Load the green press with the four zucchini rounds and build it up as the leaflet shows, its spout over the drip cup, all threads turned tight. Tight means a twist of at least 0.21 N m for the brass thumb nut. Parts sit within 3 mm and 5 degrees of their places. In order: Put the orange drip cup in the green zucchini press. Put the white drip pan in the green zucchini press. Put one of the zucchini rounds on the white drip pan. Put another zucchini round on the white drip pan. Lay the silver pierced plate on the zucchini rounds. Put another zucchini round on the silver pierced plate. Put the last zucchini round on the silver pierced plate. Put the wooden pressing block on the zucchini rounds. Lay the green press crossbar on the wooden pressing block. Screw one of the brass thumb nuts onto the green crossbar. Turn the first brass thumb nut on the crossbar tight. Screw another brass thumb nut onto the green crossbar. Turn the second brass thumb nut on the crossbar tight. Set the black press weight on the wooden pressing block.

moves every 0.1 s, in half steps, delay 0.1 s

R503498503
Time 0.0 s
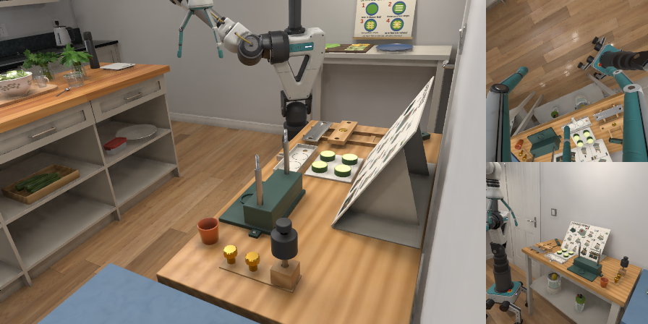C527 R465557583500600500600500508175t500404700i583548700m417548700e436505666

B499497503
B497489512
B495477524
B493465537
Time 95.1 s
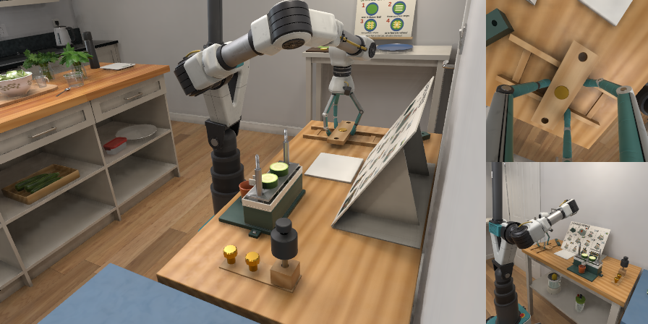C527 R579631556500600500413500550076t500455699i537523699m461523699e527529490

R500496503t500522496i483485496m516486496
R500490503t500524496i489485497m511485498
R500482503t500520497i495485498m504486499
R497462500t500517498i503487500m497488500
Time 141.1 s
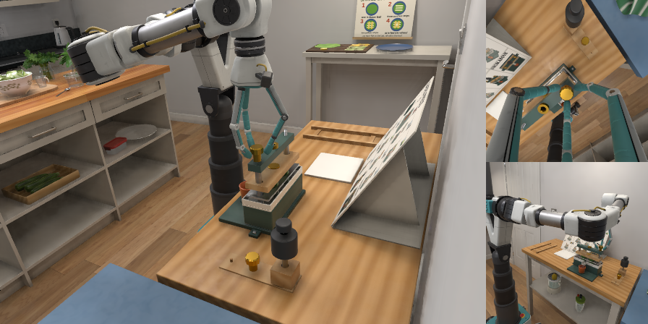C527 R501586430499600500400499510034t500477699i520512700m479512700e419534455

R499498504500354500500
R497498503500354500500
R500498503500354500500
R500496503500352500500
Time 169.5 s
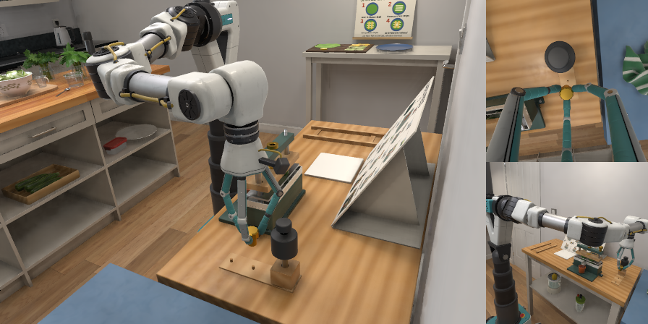C527 R495611394500600500407500463024t500480698i516509699m485509699e427542453

R516356546500406500500
R520362560500400500500
R527376579502398501500
R534390595502396501500
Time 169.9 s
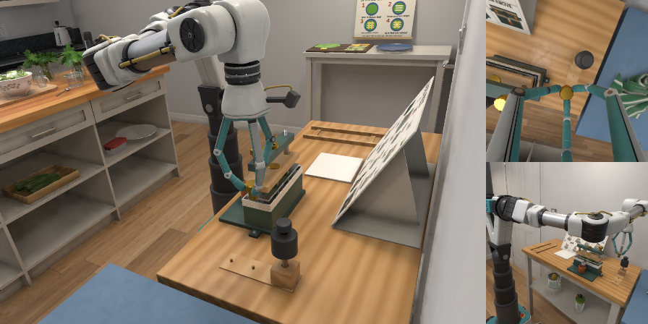C527 R497591399500600500432500427024t500480698i516509699m485509699e427537453

R539414613502396501500
R545436626502396501500
R547456636502398501500
R548468640502398501500
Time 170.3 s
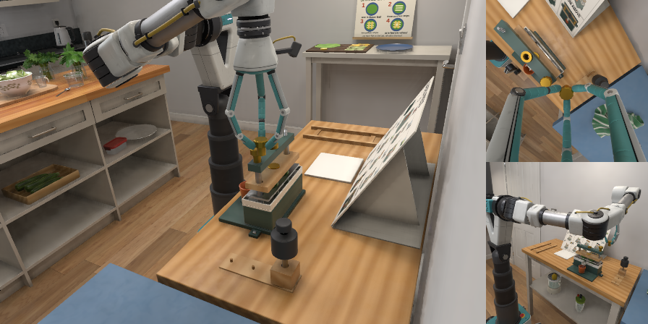C527 R504575419500600499492499400024t500480698i516509699m485509699e428535452

R550476641502398501500
R551480642502398501500e529500494
R551488642503398500500e535500493
R550498641503400500500m511494496e529486494
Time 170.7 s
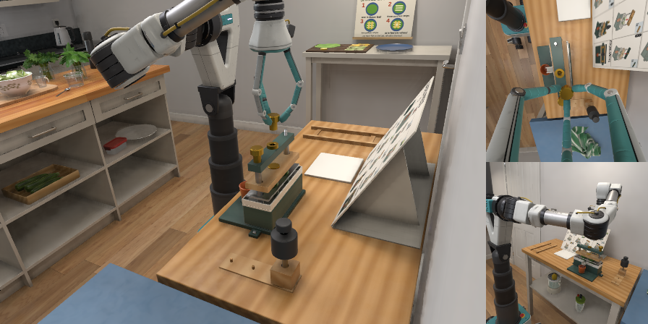C527 R513571441499600499548499412024t500480698i516509699m485509699e432535451

R545518626503406500500e522488496
R535534607502416501500e521496497
R524542573502434501500e507508498
R513540543503454500500e497512500
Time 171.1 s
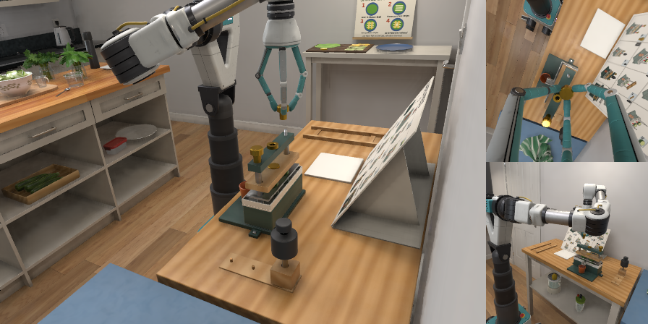C527 R520574461500600499586500448024t500480698i516509699m485509699e438534450

R504530520503472500500e486508501
R501518508
R499506504500494500500
R500500503500498500500
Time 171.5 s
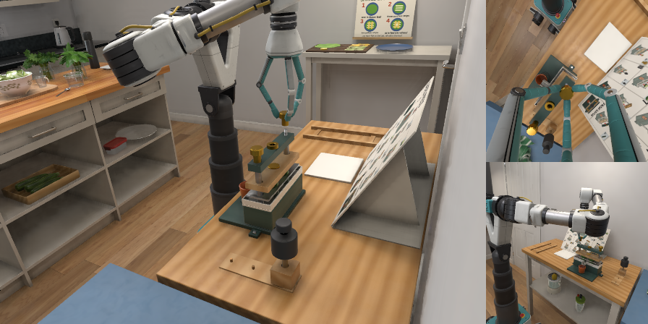C527 R521579464500600500593500463024t500480698i516509699m485509699e439535450

hold
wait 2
R499502504
R499506502
R499510502
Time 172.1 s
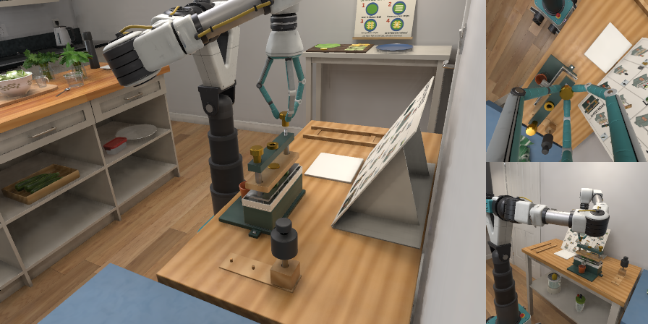C527 R521580464500600500593500464024t500480698i516509699m485509699e439535450

R499512502
R500512503
R499514504
R499514504
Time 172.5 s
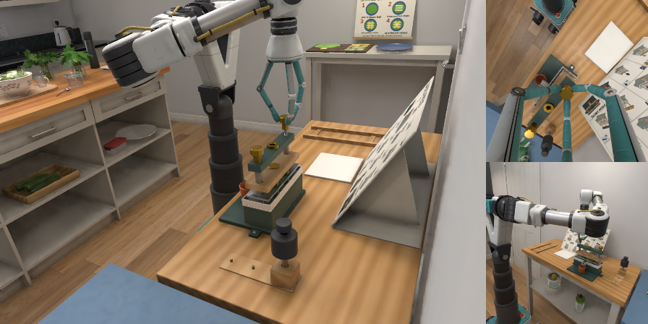C527 R521582464500600500593500464024t500480698i516509699m485509699e438536450

R499516504498506499500
R500510503498544499500
R500504503498586499500
R499500504500622500500
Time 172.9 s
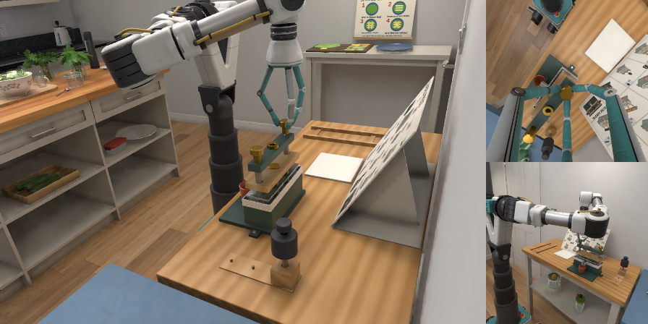C527 R521585464500600500591500459024t500480698i516509699m485509699e437536450

R499500504500636500500
R499500504500640500500
R499500504500642500500
R499500504500642500500
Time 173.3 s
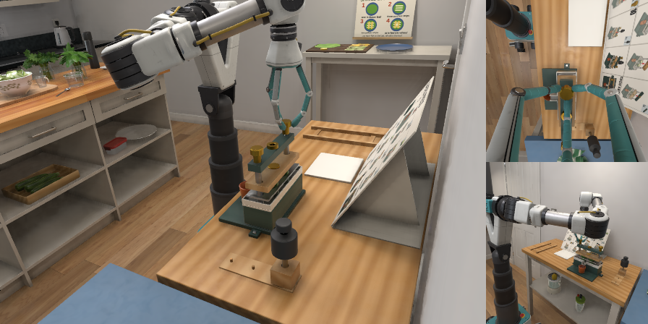C527 R521585464500600500542500409024t500480698i516509699m485509699e438537450

R499500504500642500500e486496501
R499500504498642499500
R500500506498642499500
R500500506498642499500
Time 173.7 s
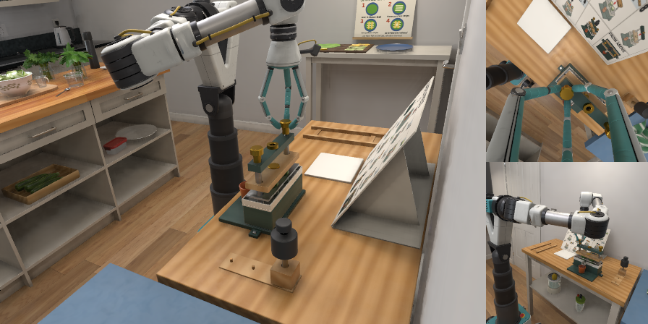C527 R521585464500600500464500407024t500480698i516509699m485509699e437536450

R500500506500642500500
R500500506500642500500
R502500504500642500500
R502500504500642500500
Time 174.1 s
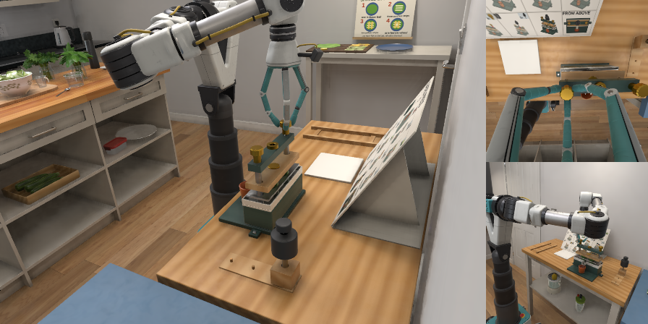C527 R521585464500600500408500461024t500480698i516509699m485510699e437537451

R502500504500642500500e492496501
R502500504500642500500m510492496
R502500504498642499500
R502500504498642499500
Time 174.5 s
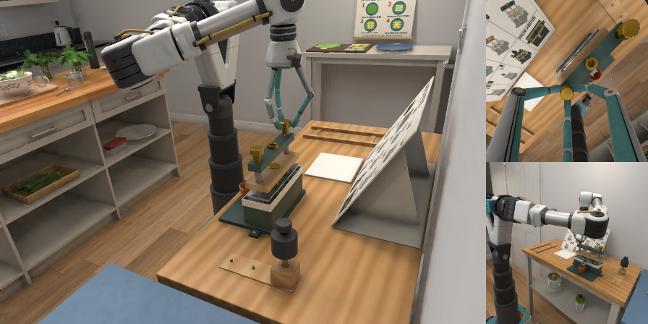C527 R521585465500600500404500529024t500481698i517509699m486510699e437536450

R502500504500642500500
R500500503500642500500i488495497m509491497
R502500501500642500500
R502500501500642500500
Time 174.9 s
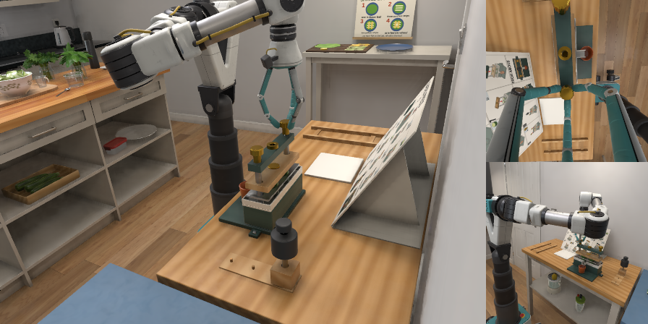C527 R521585465500600500464500593024t500480698i517509699m486509698e437537450

R500500503500642500500e489496501
R500500503500642500500
R502500501500642500500
R500500503500642500500
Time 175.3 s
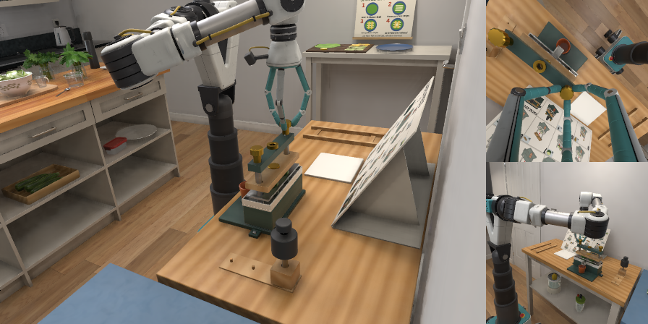C527 R521585464500600500532500595024t500480698i516509699m485509699e437536450

R500500503500634500500
R499500502500596500500
R500500503500554500500
hold
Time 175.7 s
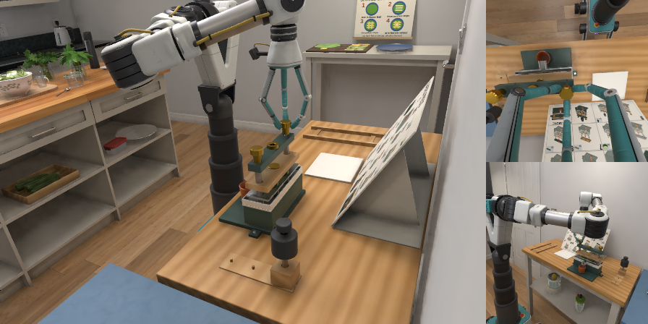C527 R521585464500600500592500539024t500480698i516509699m485508699e438537450

Ri489496497m511493496
hold
hold
R500500503500498500500t500504499i495498498m505496498
R500500503500490500500t500499500i500499500m500499500
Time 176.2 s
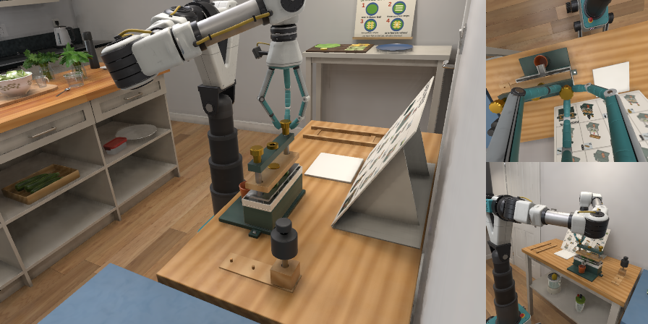C527 R521585464500600500595500530024t500480698i516509699m485509699e438537450

R500500503500450500500i501500500m499500500
R497500503500406500500t500499500i501501500m499501500
R497498503500372500500t500499500i501501500m499501500
R497496503500358500500m499501500e489494501
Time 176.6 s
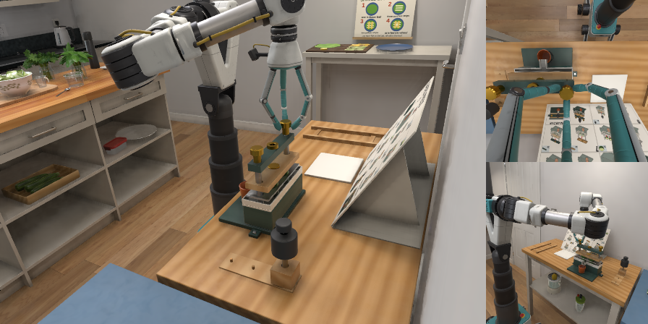C527 R521586464500600500582500558029t500478699i518511699m483509699e437537450

R499496504500354500500
R500496503500354500500t500502500
R500498503500354500500
R500498503498354499500t500501500
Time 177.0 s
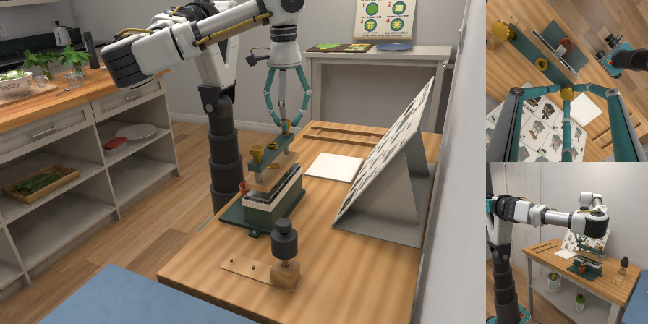C527 R521585464500600500524500597030t500478699i518511699m482510699e437536450

R499498504498352499500
R499496504498352499500
R499496504499352502500
R500496503499354502500
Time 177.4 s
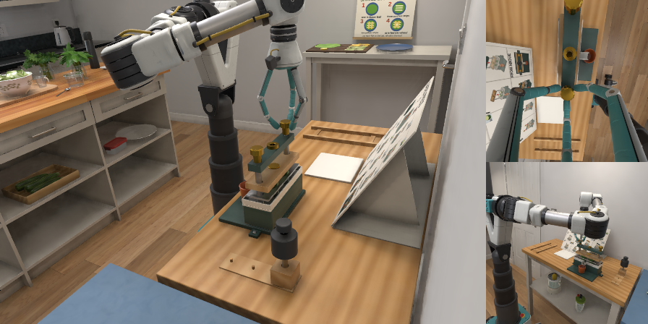C527 R521585464500600500436500577029t500479699i519511699m482510699e437537450

R500498503500354500500e492494501
R500498503500354500500
R497496503500354500500
R497496503500352500500m501500500
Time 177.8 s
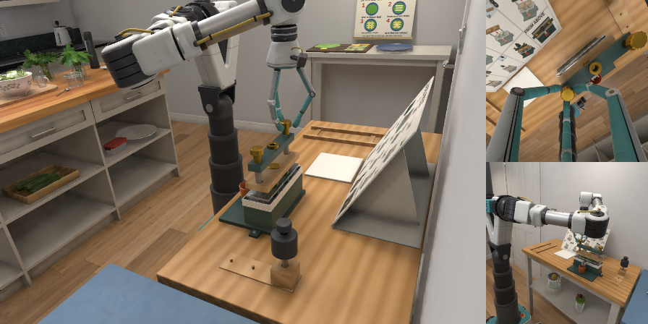C527 R521585464500600500400500505030t500479699i518511699m482510699e438536450

R499496504500352500500
R500498503500352500500
R499498504500354500500
R500498503500354500500m502500499
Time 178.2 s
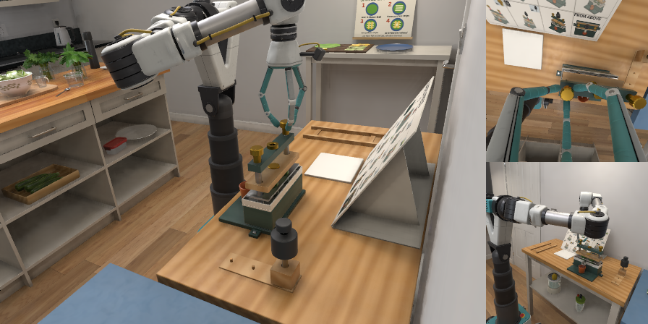C527 R521585464500600500429500430030t500479699i518511699m481510699e438537450

R499498504500354500500
R500496503500354500500m503500499e489494501
R499496504500354500500
R500496503500352500500
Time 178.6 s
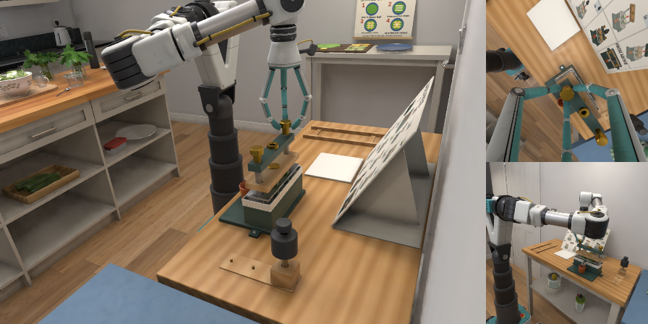C527 R521585464500600500504500400029t500479699i518511699m482510699e437537450

R499498504499352502500
R500498503499352502500
R499498504499354502500
R499498504502362501500
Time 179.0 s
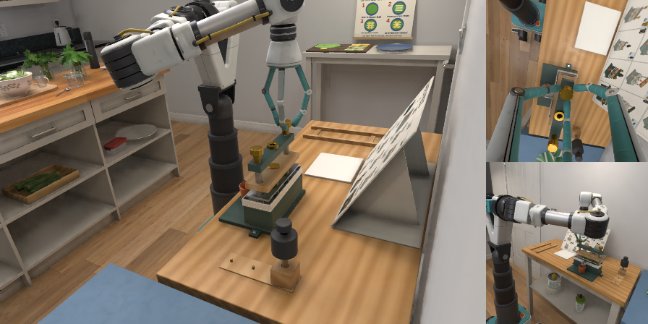C527 R521585464500600499576499435029t500479699i518511699m483510699e437536450

R499496504500400500500
R499496504500444500500
hold
Rm501499500
